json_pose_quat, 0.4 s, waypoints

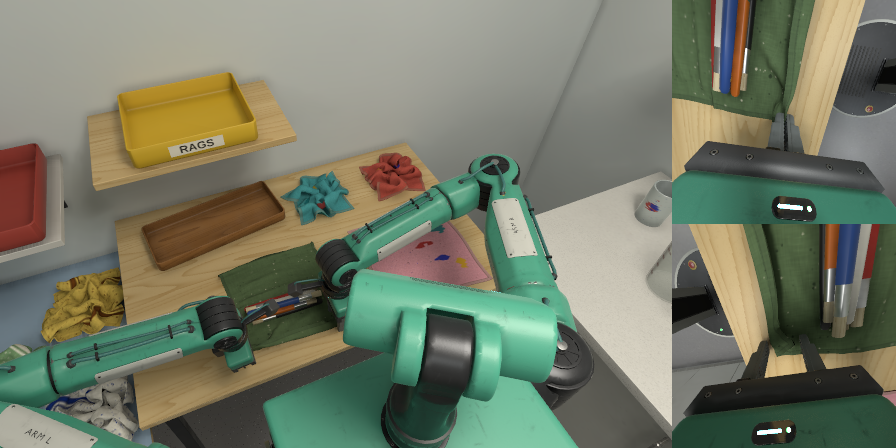R 413 -55 16, 0 0 -100, 100 0 0, 45. L 406 161 24, 17 -14 -98, -99 1 -17, 3. Base. Camera -68 157 921, 61 -27 -74, -39 -92 1
{"right": {"position": [0.413, -0.055, 0.016], "rotation": [0.000, 0.706, 0.708, 0.002], "gripper": 0.045}, "left": {"position": [0.406, 0.161, 0.024], "rotation": [0.011, -0.695, 0.711, -0.109], "gripper": 0.003}, "base": [0.000, 0.000, 0.000]}

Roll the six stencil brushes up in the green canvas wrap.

{"right": {"position": [0.407, -0.055, 0.016], "gripper": 0.035}}
